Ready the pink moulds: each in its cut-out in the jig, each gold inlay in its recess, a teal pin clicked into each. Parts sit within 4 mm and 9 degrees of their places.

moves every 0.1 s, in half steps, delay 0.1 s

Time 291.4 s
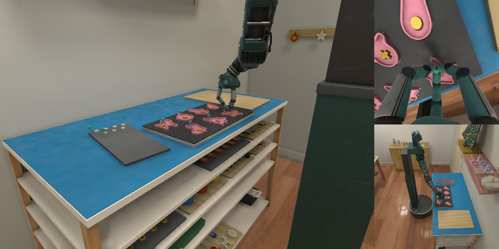C520 R544573512500600500598500479006t500489652i509505652m490506651e549506444

R502512499m516489489
R500514500t500513492i483490489m516489489
R500518500m516489489
R502520499m516489489
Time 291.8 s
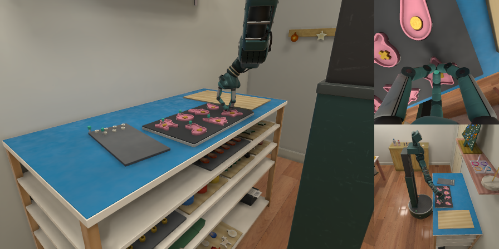C520 R544574512500600500598500479006t500489651i509505652m489506651e549506444

Rt500513493m516489489
Rm516489490
R499510498m516489490
R500504497i484490490m516489490
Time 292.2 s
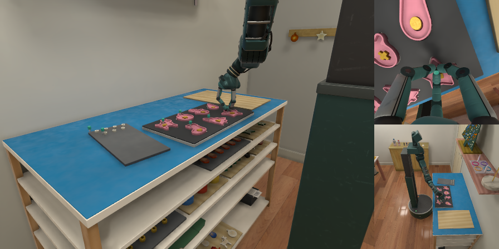C520 R544574512500600501598500479006t500489651i509505651m489506651e549506444

R502500499m516489490
R500498500m516488490
Rm516488490
Rm516488489
Ri483490489m516488489
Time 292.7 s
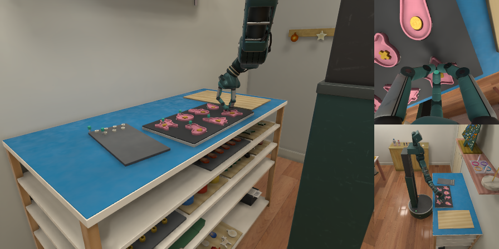C520 R544573512500600500598500479006t500489651i509505652m490506651e549506444

Rm516488489
Rm516488489
R502502499m516488489
Rt500510495i487492492m512491492
Rt500504499i495497498m504497498
Rt500499500i501500500m499500500
R500504500i501501500m499501500
Rt500498500i502501500m499501500
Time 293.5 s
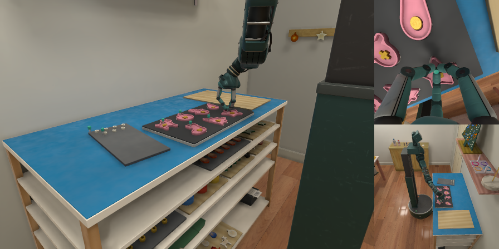C520 R544573512500600500598500479009t500487652i510506652m488507652e549506444

R500502500i502501500m498501500
Rt500498500i502501500m498501500
Rt500498499
hold
Rt500499500i503502500
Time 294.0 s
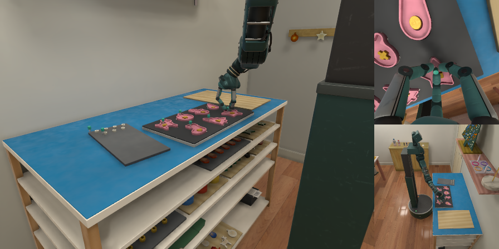C520 R544574512500600500598500479015t500484651i512507652m486508652e549506444

Rt500499501m499501501
Rt500499501i503502500
Rt500499501
R500498500m499501500
R500496500t500499500
